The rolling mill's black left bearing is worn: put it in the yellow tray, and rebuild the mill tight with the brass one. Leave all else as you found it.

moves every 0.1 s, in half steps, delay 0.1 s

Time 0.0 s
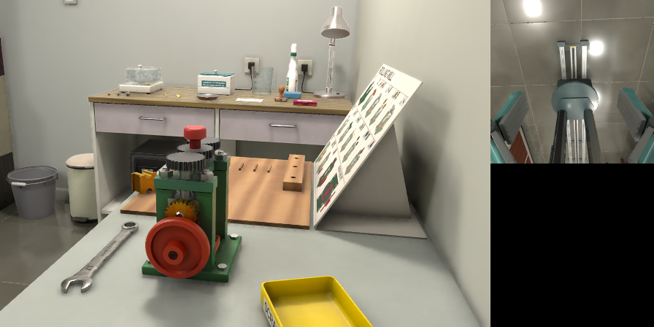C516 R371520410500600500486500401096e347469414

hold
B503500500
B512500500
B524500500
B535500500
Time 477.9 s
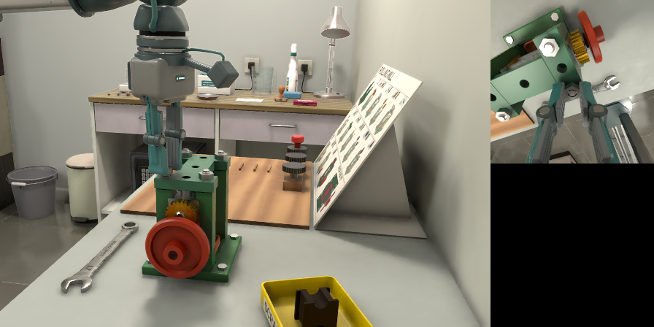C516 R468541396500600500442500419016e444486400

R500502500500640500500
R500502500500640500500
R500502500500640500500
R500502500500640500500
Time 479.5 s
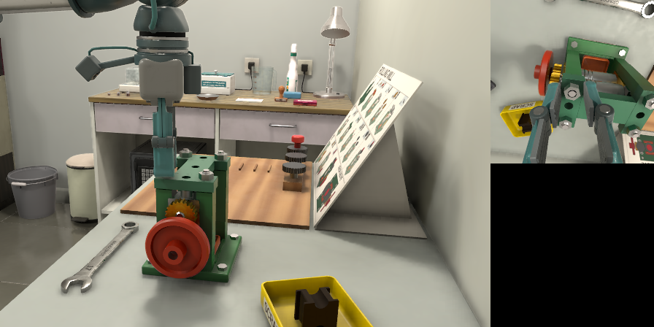C516 R468542396500600500492500600026e444486400

R500500500500384500500
R500500500500368500500
R500500500500364500500
R500500500500362500500
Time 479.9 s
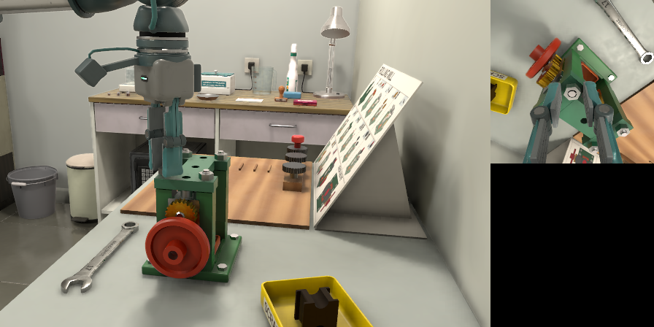C516 R468542396500600500431500573025e444486400

R500500500500360500500
R500500500500360500500
R500500500500360500500
R500500500500360500500
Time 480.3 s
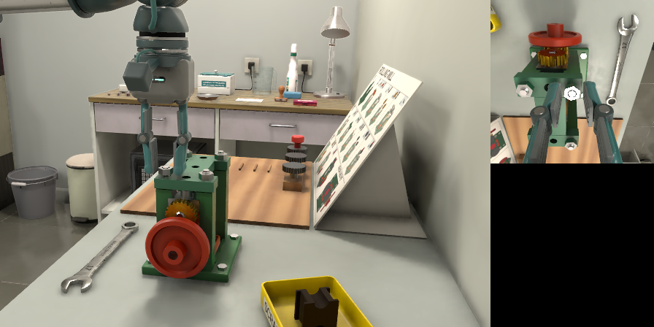C516 R468542396500600500400500498025e444486400

R500500500500360500500
R500500500500360500500
R500500500500362500500
R500500500500362500500
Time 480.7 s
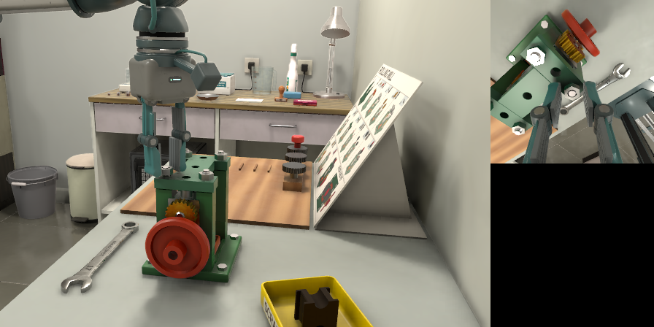C516 R468542396500600500434500424025e444486400

R500500500500360500500
R500500500500360500500
R500500500498360500500
R500500500498360500500
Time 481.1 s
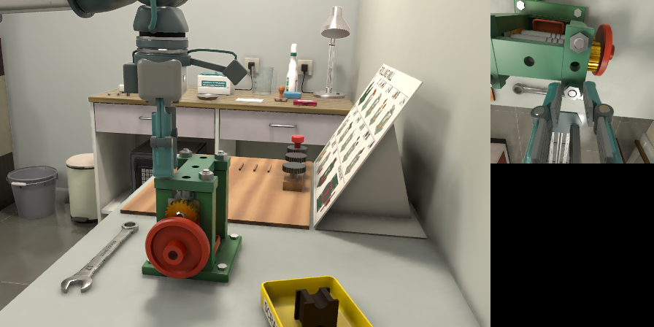C516 R468542396500600500512500401025e444486400

R500500500500360500500
R500500500500362500500
R500500500500362500500
R500500500500360500500
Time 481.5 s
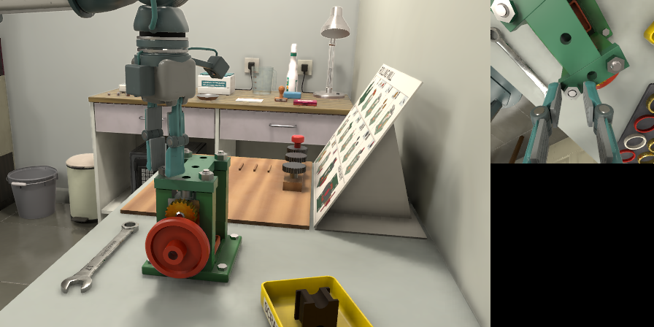C516 R468542396500600500581500442025e444486400

R500500500500360500500
R500500500500364500500
R500500500500378500500
R500500500500396500500
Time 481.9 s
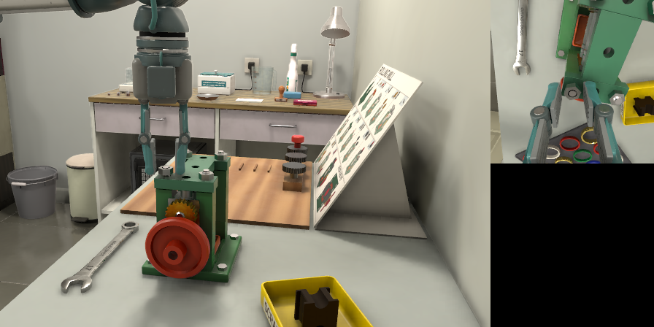C516 R468542396500600500598500520025e444486400

R500500500500432500500
hold
hold
R500500500500498500475
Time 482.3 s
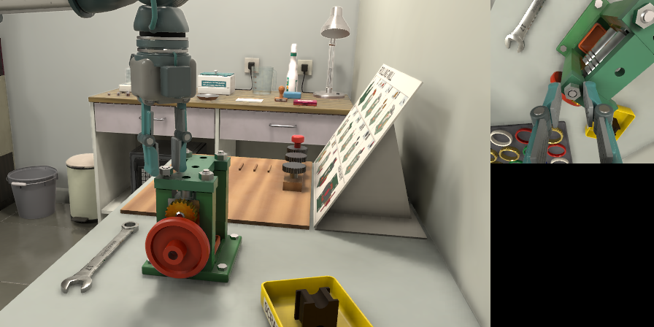C516 R468542396500600500583500555025e444486400

hold
hold
hold
hold
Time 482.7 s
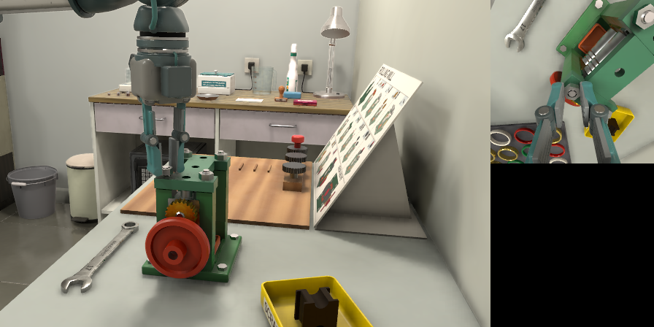C516 R468542396500600500583500556017e444486400

hold
hold
hold
R500500500500542500500
R500500500500584500500
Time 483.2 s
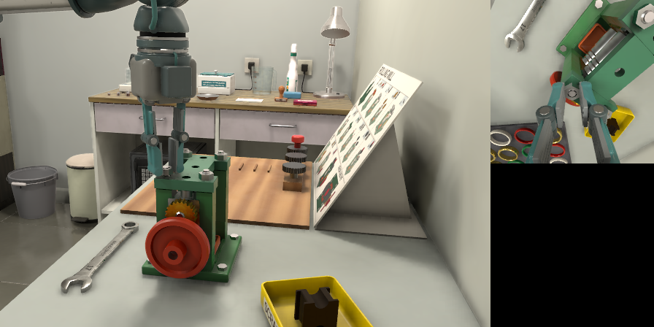C516 R468542396500600500584500555016e444486400

R500500500500620500500
R500500500500632500500
R500500500500638500500
R500500500500638500500
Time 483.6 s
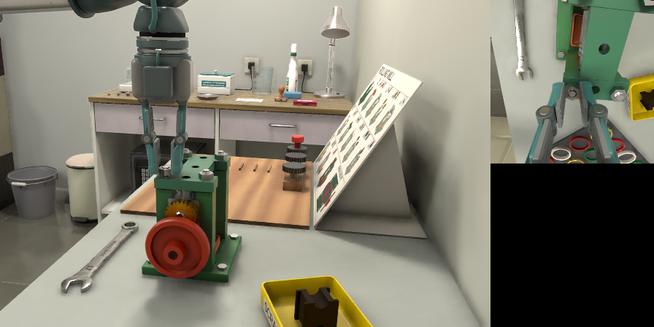C516 R468542396500600500599500489016e444486400

R500500500500640500500
R500500500500640500500
R500500500500640500500
R500500500500640500500
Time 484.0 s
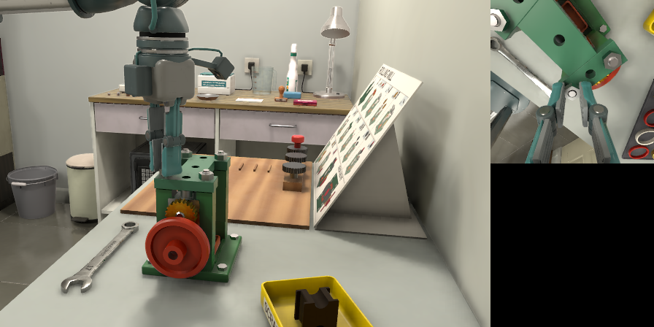C516 R468542396500600500559500419016e444486400

R500500500500640500500
R500500500500640500500
R500500500500638500500
R500500500500638500500
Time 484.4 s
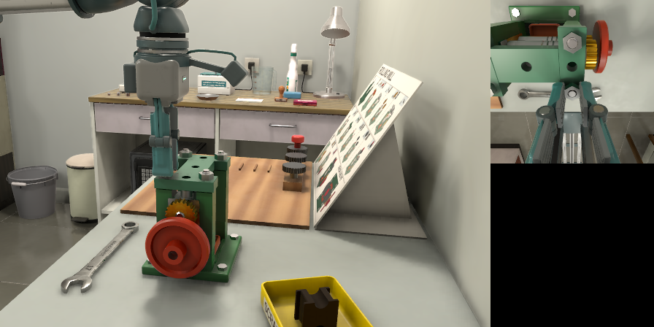C516 R468542396500600500480500402016e444487400

R500500500500640500500
R500500500500640500500
R500500500500640500500
R500500500500640500500
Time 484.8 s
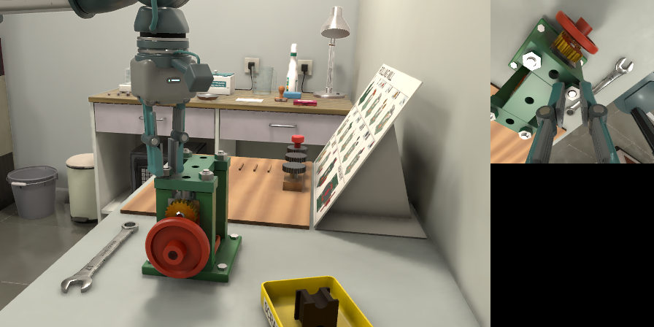C516 R468542396500600500414500449016e444487400

R500500500500640500500
R500500500500640500500
R500500500500640500500
R500500500500638500500
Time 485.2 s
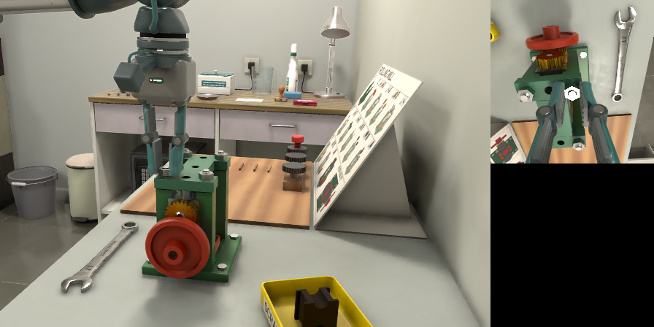C516 R468542396500600500405500530016e444487400

R500500500500638500500
R500500500500636500500
R500500500500624500500
R500500500500604500510
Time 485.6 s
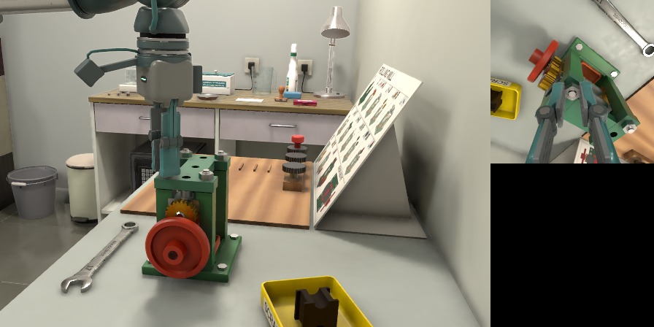C516 R468542396500600500457500590016e444487400

R500500500500566500509
R500500500500534500500
hold
hold
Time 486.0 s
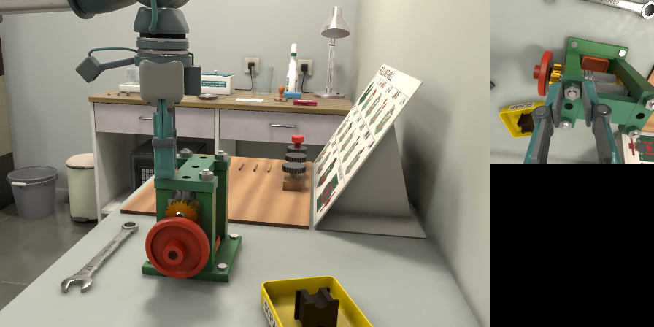C516 R468542396500600500494500600025e444487400

hold
R500500500500492500500
R500500500500458500500
R500500500500416500500
R500500500500384500500
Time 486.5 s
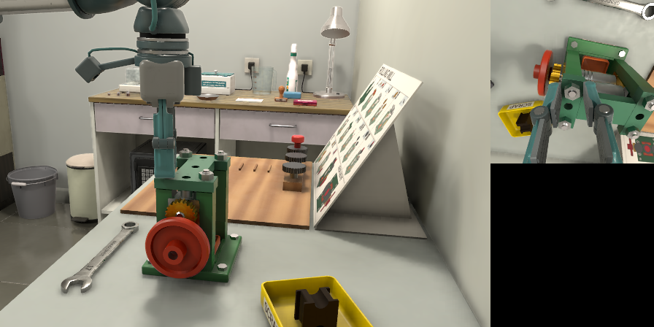C516 R468542396500600500487500599025e444487400

R500500500500368500500
R500500500500364500500
R500500500500362500500
R500500500500360500500
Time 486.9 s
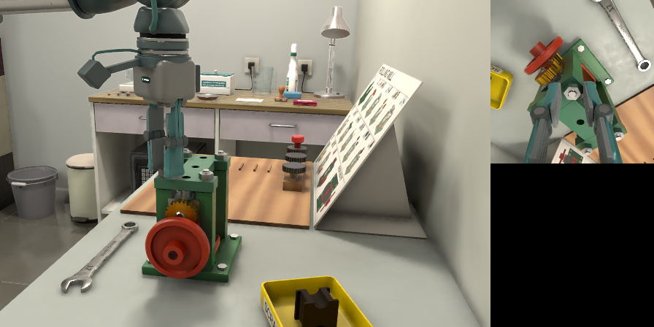C516 R468542396500600500424500565025e444487400

R500500500500360500500
R500500500500360500500
R500500500500360500500
R500500500500360500500
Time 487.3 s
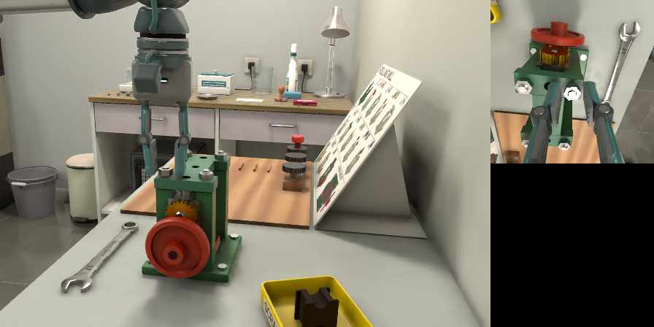C516 R468542396500600500401500488025e444487400

R500500500500360500500
R500500500500362500500
R500500500500362500500
R500500500500360500500
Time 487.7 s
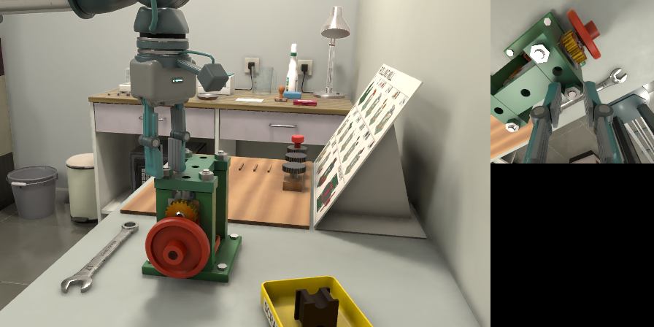C516 R468542396500600500443500418025e444487400

R500500500500360500500
R500500500500360500500
R500500500500360500500
R500500500500360500500
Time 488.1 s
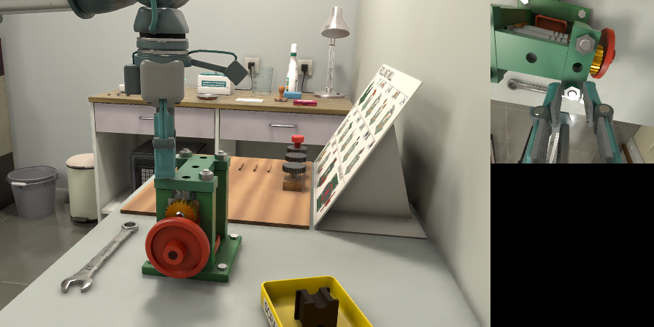C516 R468542396500600500522500402025e444487400

R500500500500362500500
R500500500500362500500
R500500500500360500500
R500500500500360500500
